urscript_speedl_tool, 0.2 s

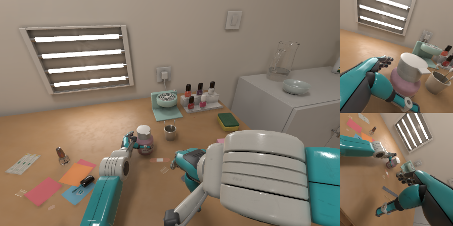R 25 248 161, -4 100 8, -42 -9 91, 63, tips 10 -8 81, 14 70 82, 3 70 83, -8 70 80, -19 69 68. L -101 391 420, 65 37 66, 71 1 -71, 63, tips 10 18 76, 14 -80 76, 3 -80 77, -8 -80 75, -19 -78 60. Camera 450, 0 55 83, 100 0 0

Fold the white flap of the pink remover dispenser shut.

speedl(in_tool([0.000, 0.000, 0.000, 0.00, 0.00, 0.00]), a=5) # right
rq_move(0) # right
set_thumb([0.000, 0.000, 0.000]) # right
set_index([0.000, 0.000, 0.000]) # right
set_middle([0.000, 0.000, 0.000]) # right
set_ring([0.000, 0.000, 0.000]) # right
set_little([0.000, 0.000, 0.000]) # right
speedl(in_tool([0.091, 0.000, -0.174, 0.00, 0.00, 0.00]), a=5) # left
rq_move(1) # left
set_thumb([0.000, 0.000, 0.000]) # left
set_index([0.000, 0.000, 0.000]) # left
set_middle([0.000, 0.000, 0.000]) # left
set_ring([0.000, 0.000, 0.000]) # left
set_little([0.000, 0.000, 0.000]) # left
